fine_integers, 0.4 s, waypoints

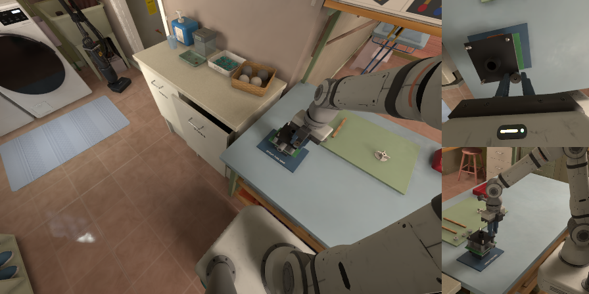R 404 215 134, 0 0 -100, -10 -100 0, 24. Base. Camera -27 198 626, 38 37 -85, 69 -72 0
40431,21453,13352,31365,-1553,12,2392,0,0,0

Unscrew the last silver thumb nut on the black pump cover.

40371,21397,13332,28398,13315,-85,2003,12,-1,1
